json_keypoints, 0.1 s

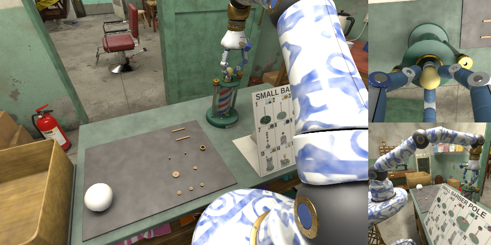R 556 -342 252, -3 3 -100, 76 65 0, 28, tips 0 -22 147, 19 11 146, -19 11 146. Base. Camera 103 212 589, 61 -44 -66, -59 -80 -1
{"arm": {"points": [559.7, -346.0, 371.7, 537.6, -357.6, 251.9, 574.1, -326.5, 251.7], "thumb": [0.0, -21.7, 146.7], "index": [19.2, 11.0, 146.1], "middle": [-19.0, 11.4, 146.3]}, "base": [0.0, 0.0, 0.000]}

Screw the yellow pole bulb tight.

{"arm": {"points": [560.0, -346.6, 371.5, 541.9, -349.2, 251.8, 570.4, -335.0, 251.5], "thumb": [0.0, -14.8, 144.1], "index": [11.3, 7.0, 143.1], "middle": [-11.1, 6.5, 142.7]}, "base": [0.0, 0.1, 0.000]}
